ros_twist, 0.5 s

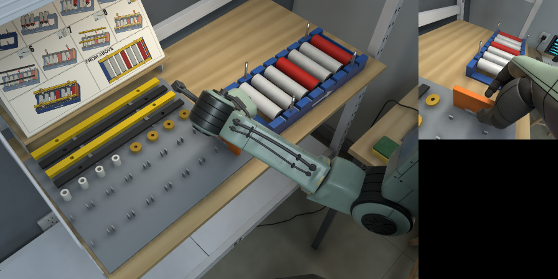R 441 277 85, 28 21 -94, 59 -81 0, 16, tips 19 31 149, 20 79 150, 8 53 89, -13 49 80. Base. Camera -195 378 855, 60 -7 -80, -12 -99 -1

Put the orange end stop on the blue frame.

twist: {linear: {x: 0.000, y: 0.000, z: -0.006}, angular: {x: 0.00, y: 0.00, z: 0.00}}
gripper: {position: 0.013}
thumb: {thumb_x: 0.001, thumb_y: 0.005, thumb_z: -0.001}
index: {index_x: 0.001, index_y: -0.005, index_z: 0.000}
middle: {middle_x: 0.000, middle_y: 0.000, middle_z: 0.000}
ring: {ring_x: 0.000, ring_y: 0.000, ring_z: 0.000}
cmd_vel: {linear: {x: 0.000, y: 0.000}, angular: {z: 0.000}}
